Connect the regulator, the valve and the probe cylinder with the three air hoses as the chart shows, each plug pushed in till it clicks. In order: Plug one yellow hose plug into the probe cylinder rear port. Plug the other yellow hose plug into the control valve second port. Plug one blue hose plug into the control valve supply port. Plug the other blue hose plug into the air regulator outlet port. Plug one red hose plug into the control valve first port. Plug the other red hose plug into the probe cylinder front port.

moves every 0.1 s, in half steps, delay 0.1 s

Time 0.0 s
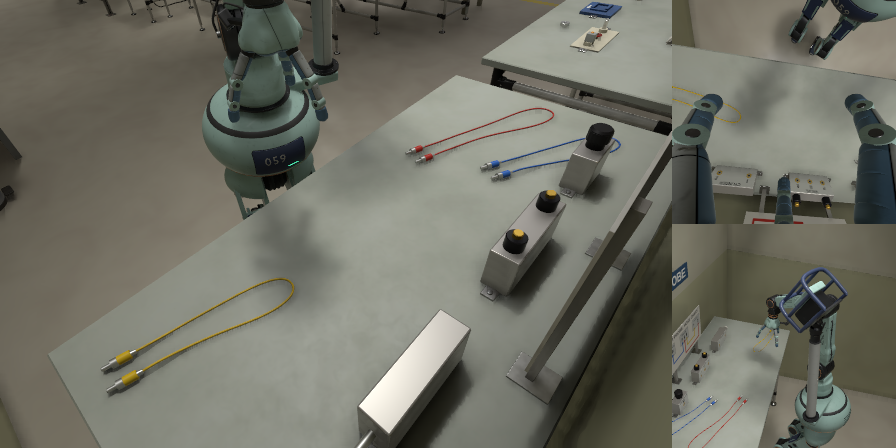C544 R478577403500600500591500542142t500418647i571541647m429541647e453484481

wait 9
Rt500501500i499500500m501500500
R496500494t500512500i490494500m510494500
R492500488
R483504477500502500500t500510499i491495499m509495499
R477506464500506500500t500507499i491495499m509495499
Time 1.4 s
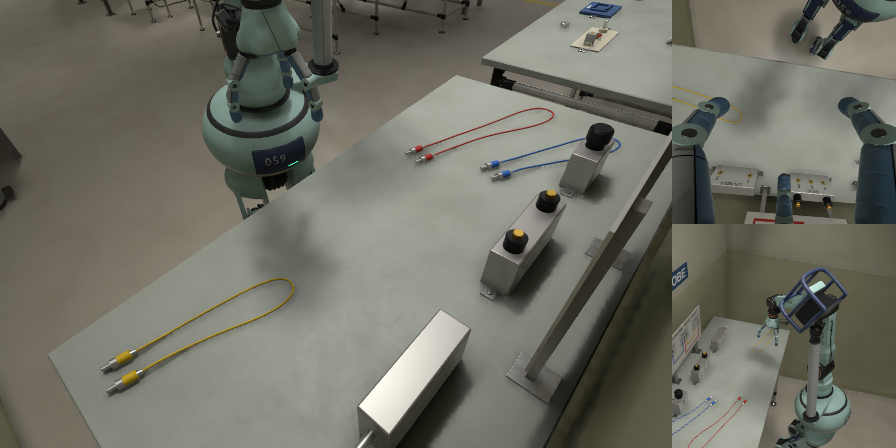C544 R476577402500600500591500542125t500429647i561535647m439535647e454485479

R470512455500512500500t500506500i490495500m510495500
R466516449498518499500t500505500i490494500m510494500
R464518448498526499500t500506500i489494500m511494500
R464518448498530499500t500507500i490494500m510494500
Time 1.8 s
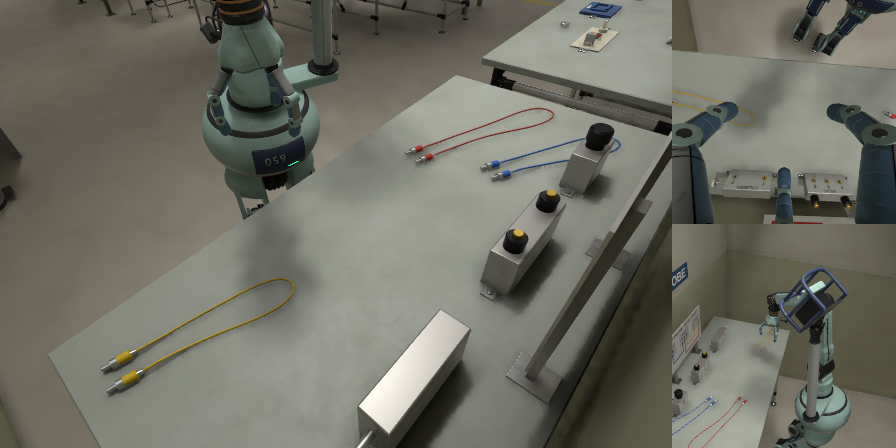C544 R469580391501600500595499532103t500437647i550529647m450529647e455486470

R467520451496532499500t500508500i490494500m510494500
R468522454496532499500t500508500i490494496m510494496
R470522455496534499500t500509500i490494492m510494492
R469524457498536499500t500509500i488493487m512493487
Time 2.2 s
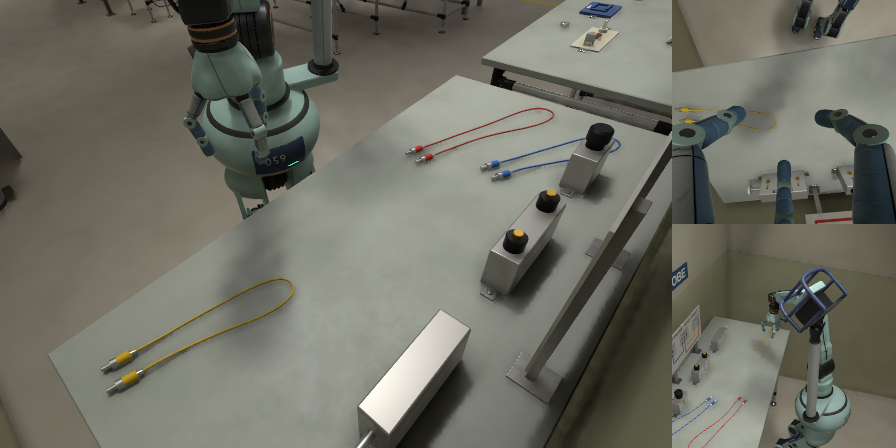C544 R462585381502600498600498508077t500446646i537522644m463522644e455489461

R471522457498536499500t500511497i490494490m510494490
R473522458496534499500t500512492i490494494m510494494
R470524459496536500500t500512489i492495498m508495498
R472524460496536500500t500512489i495497499m505497499
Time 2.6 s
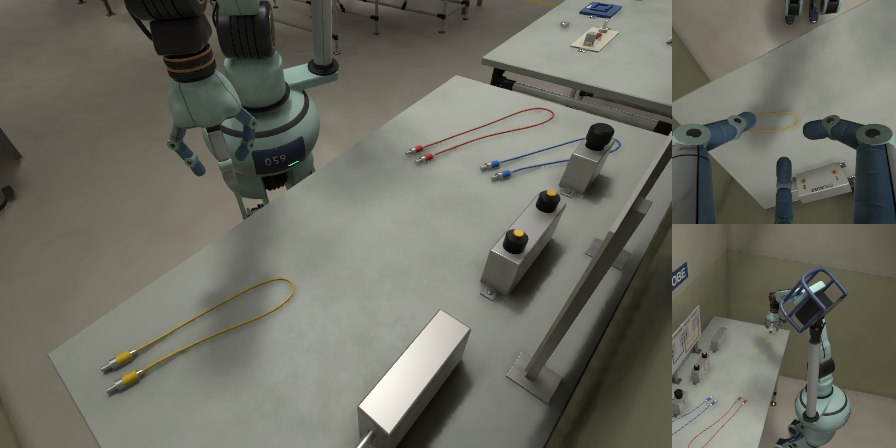C544 R456590371502600496598497480047t500461641i524514633m476514633e454493452

R474524460496538499500t500510494i497498500m503498500
R474524460496538499500t500508497
R473524462496536500500t500506499
R473524462497538501500t500502501
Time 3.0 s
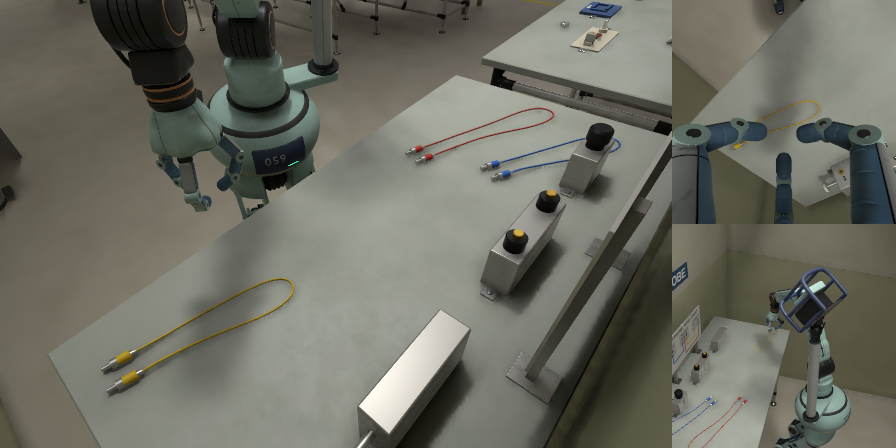C544 R450595362501600493588496453033t500473633i520511633m480511633e452497444

R473524462497538501500t500498500i492496495m508496495
R474526460496538500500t500502500i500500499m500500499
R476526461496538500500
R475526463496538500500i504502502m496502502
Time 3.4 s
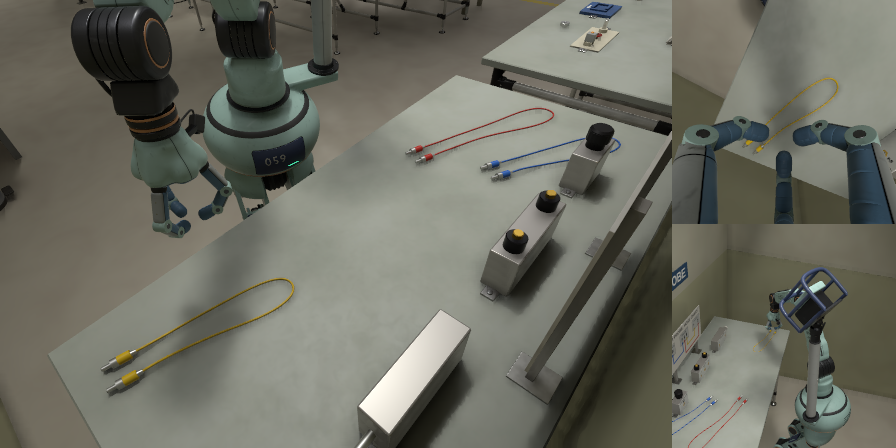C544 R444601354499600491571495430027t500475633i517510631m483510631e450502436

R475526465497538501500
R475526463497538501500
R475526463495538502500
R477526466495538502500
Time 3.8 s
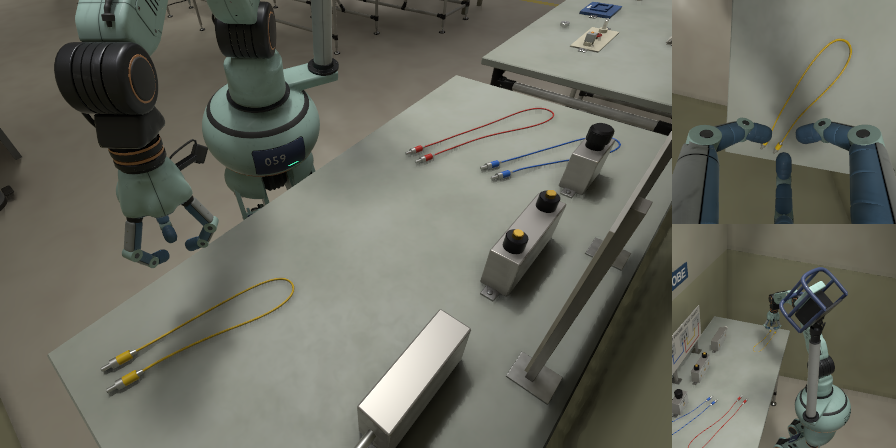C544 R438606345495599490548494412030t500477633i520511632m480511632e448508429

R477528464497538503500
R475530463497538501500
R475530463497538501500
R475528465497538503500
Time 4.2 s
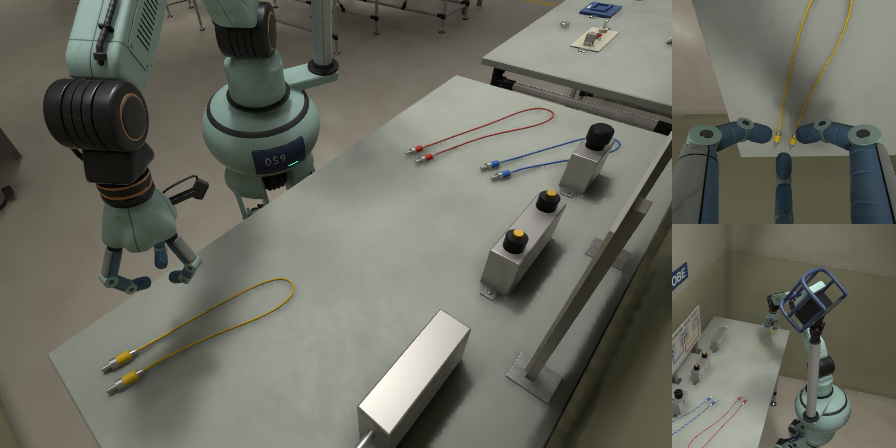C544 R433613337491599491520492402030t500477633i520511632m480511632e446516421

R477528466497536503500
R477532464497538503500
R477534464499538504500
R477534464499536504500
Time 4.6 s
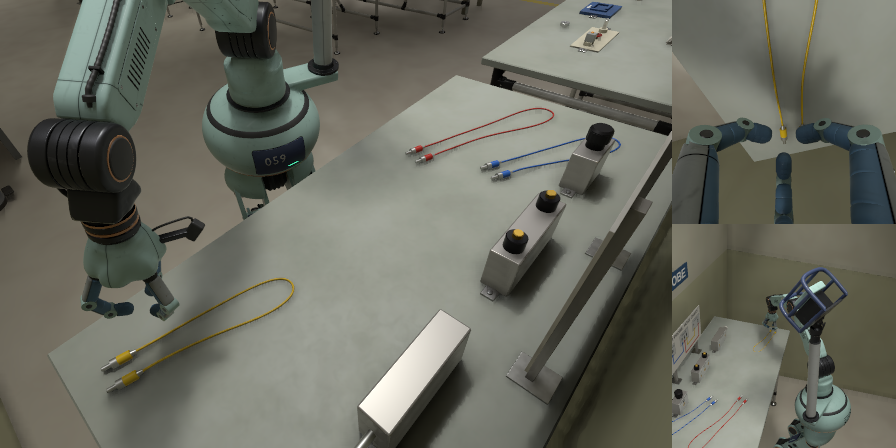C544 R427619330487599493491491401030t500477633i520511632m480511632e444526413

R477534464497536503500
R475536463497534503500
R477538466499530502500
R478542468499528502500
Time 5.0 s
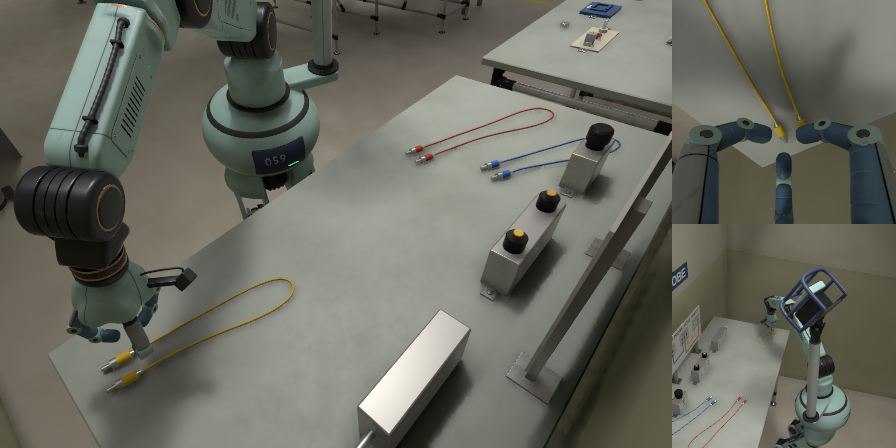C544 R422627322483599496466490407030t500477633i520511632m480511632e442541405

R484538475497518501500
R489532483497508501500
R493522491499504502500
R496514494
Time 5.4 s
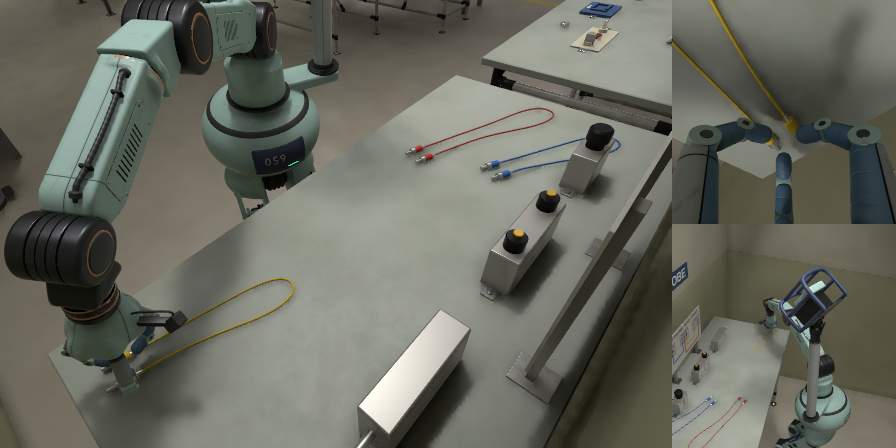C544 R419635317482598498455490411030t500477633i520511632m480511632e440551402

R499508497
hold
hold
hold
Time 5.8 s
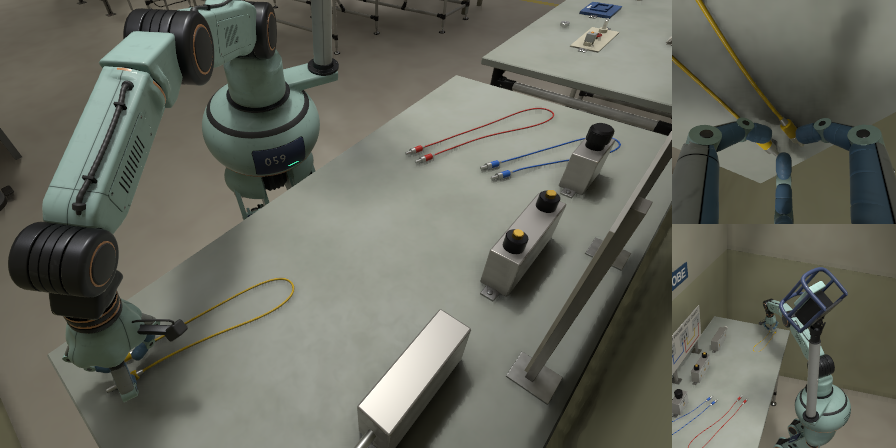C544 R418636317482598498454490412030t500477633i520511632m480511632e440552401

R504502501
R508504501498502499500
R512504502498506499500
R513504505498506499500
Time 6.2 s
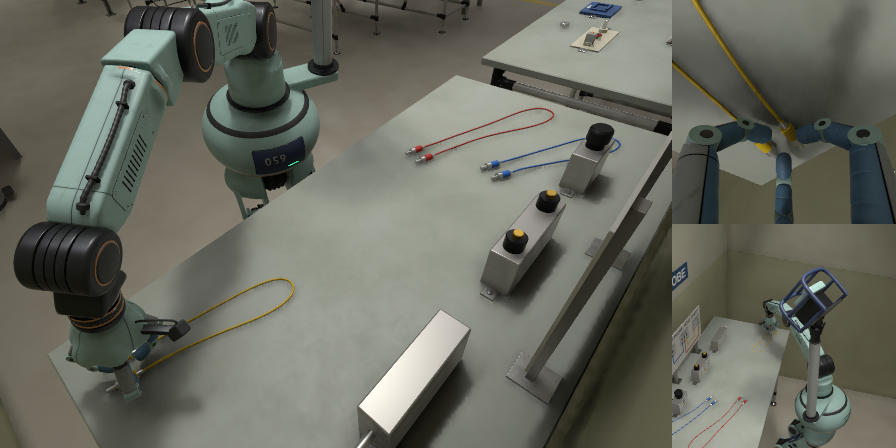C544 R420637317482598497452489413030t500477633i520511632m480511632e441551402

R512506502498504499500
R510508502500504500500
R506514502
R502518501
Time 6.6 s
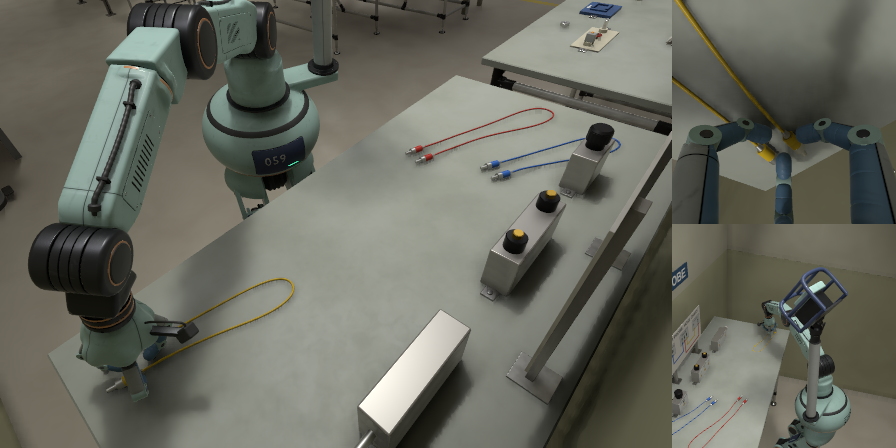C544 R422638317482598497450489414030t500477633i520511632m480511632e442551402

R500518500
R500512500
R500506500
hold
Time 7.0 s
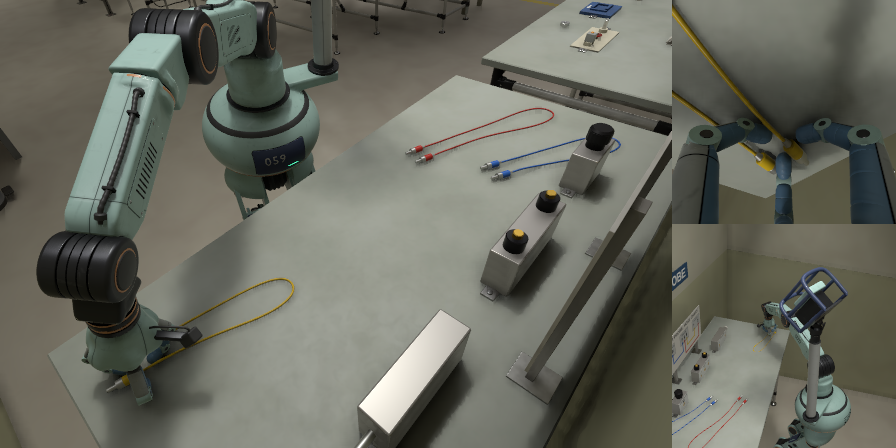C544 R422641318482598498450489414029t500478632i520511632m480511632e442553401

Rt500505500i496498500m504498500
hold
Rt500504501i496498500m504498500
Rt500503501i496498500m504498500
Ri496498500m504498500
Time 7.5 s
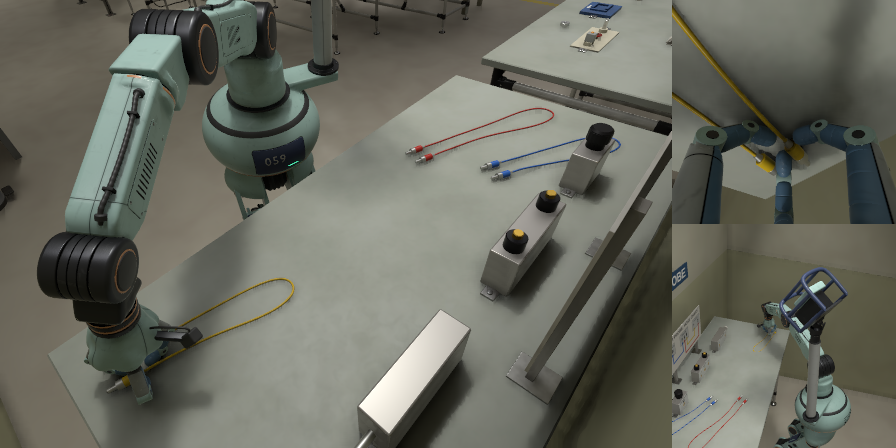C544 R422641318482598498450489414020t500483632i516509632m484509632e442553401

Rt500503501i496498500m504498500
Rt500503501i498499500m501500500
Rt500503501i501500500
Rt500504501m499501500
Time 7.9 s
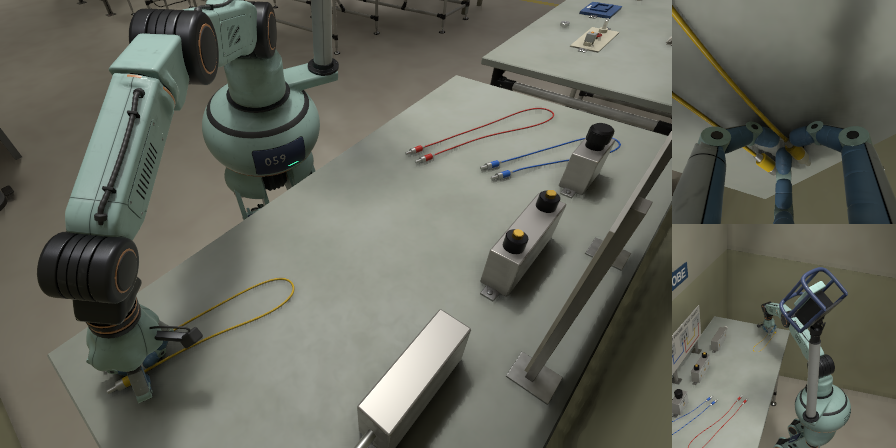C544 R422641318482598497450489414014t500486632i513508633m486508633e442553401

Rt500504500
Rt500504500
Rt500504500
Rt500504500
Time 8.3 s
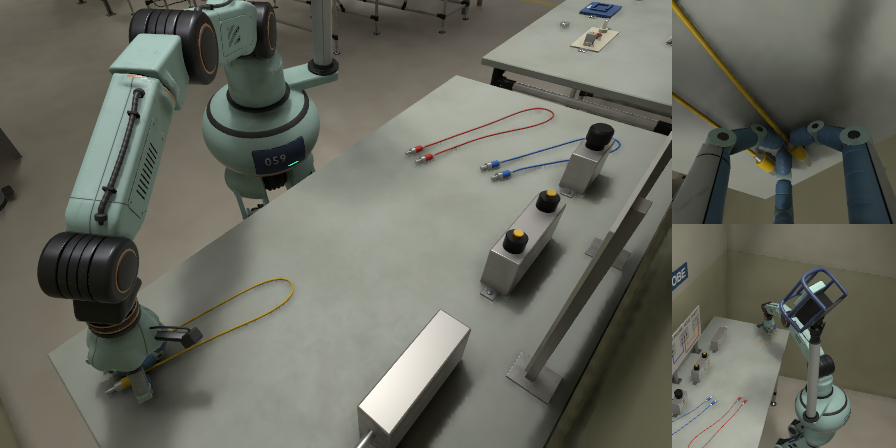C544 R422641318482598497450489414012t500492632i514508632m485509633e442553401

Rt500504501
Rt500505500
Rt500505500
Rt500504497i494497497m507496496
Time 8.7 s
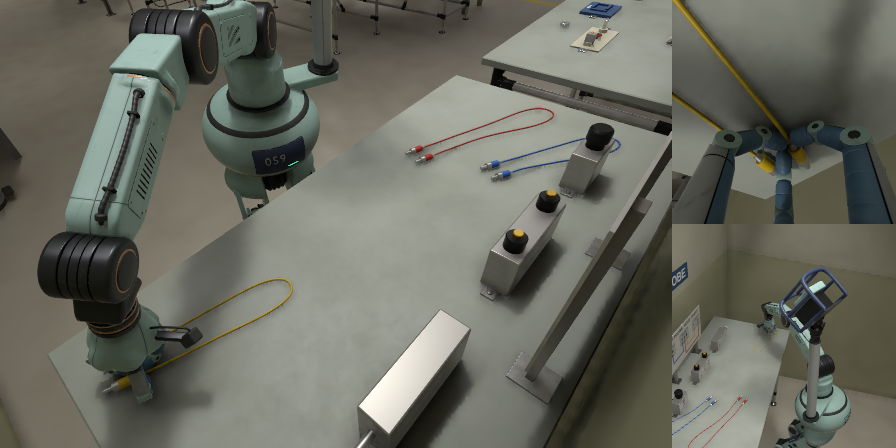C544 R422641318482598497450489414009t500497633i514508632m485509633e442553401

Rt500511489i483490487m518490486
Rt500518482i475485477m526485476
Ri477485477
Rt500513489i483488485m518490485
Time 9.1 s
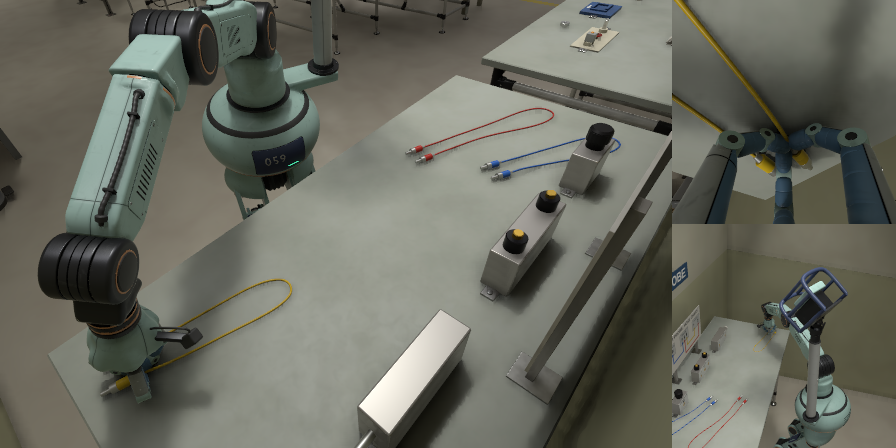C544 R422641317482598497450489414000t500501629i508507629m491505629e442553401

Rt500512491i485489487m516491486
hold
R500496500i484488487
R500490500m517491485
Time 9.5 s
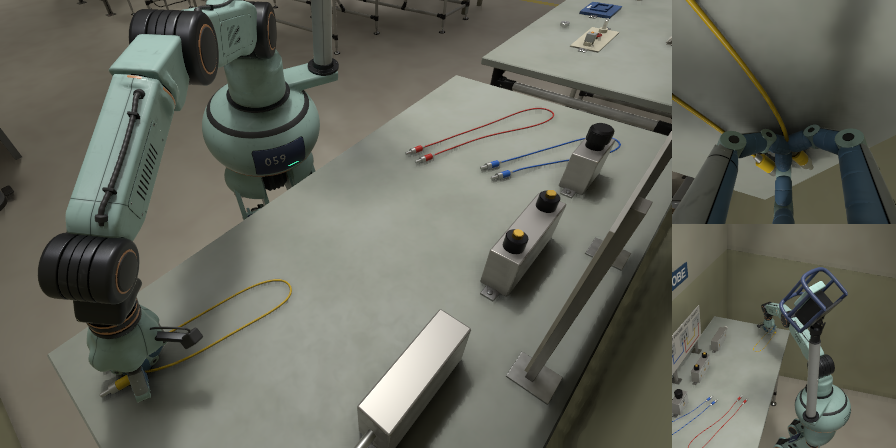C544 R422641317482598497450489414000t500501630i508507630m492504630e442553401

R500486500t500513490i483488486
R500482500t500513489i483488485
R500478500t500514489
R500476500
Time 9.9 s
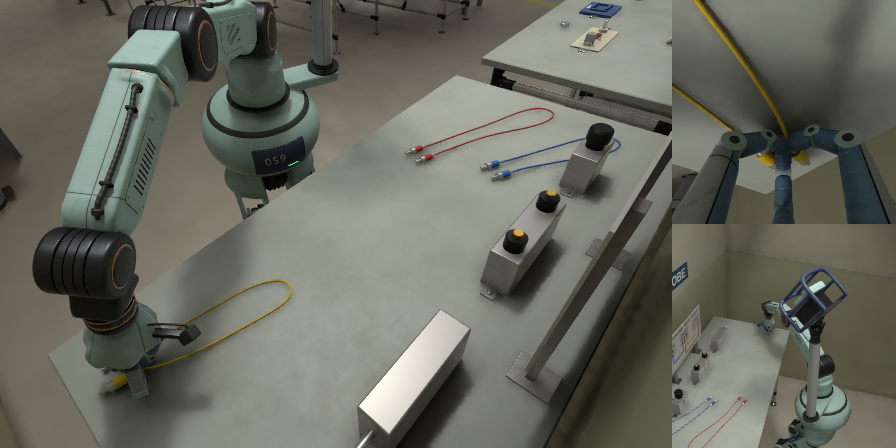C544 R422638317482598497450489414000t500501631i508507630m492504631e442550402

R500478500
R500480500t500514488i482487484m518490483
R500488500
hold
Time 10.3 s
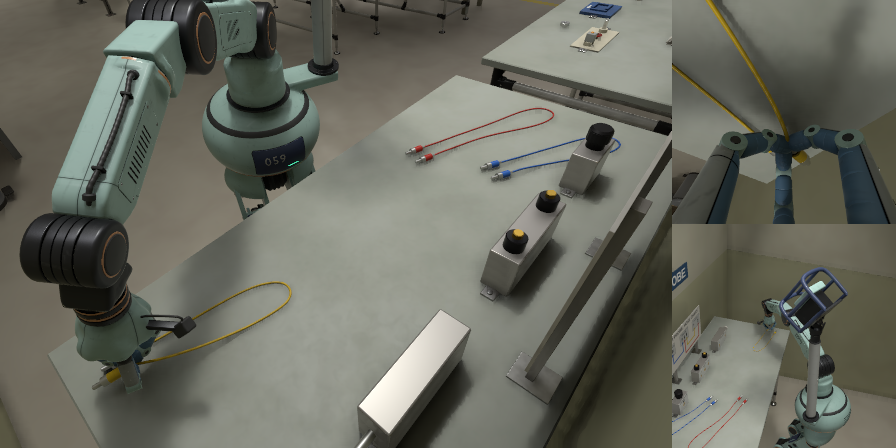C544 R422633317482598497450489414000t500502631i508508631m492504631e442549402

hold
R504492501
R511482504500496500500
R528476510497482501500
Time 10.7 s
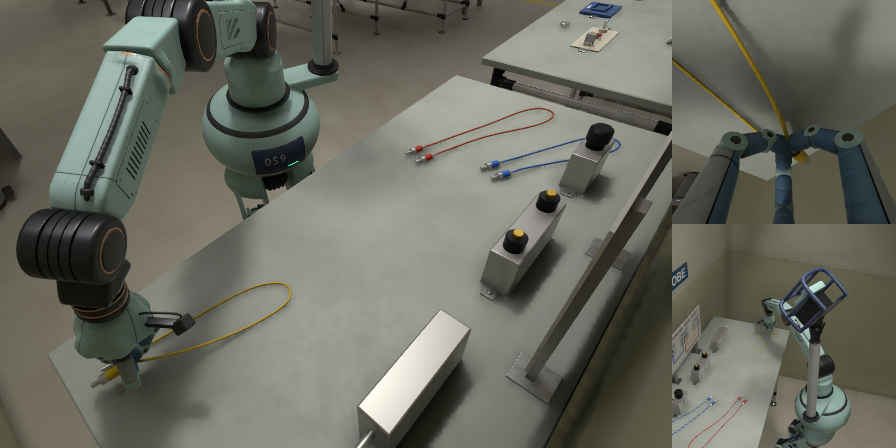C544 R422632318482598497451489414000t500502631i508508631m492504631e442548403

R546474515497470503500
R561476519497458503500t500515486i481486482m519489481
R571482520497448503500t500514488i482487484m518490483
R573488523496444505500t500515486i481486482m519489481
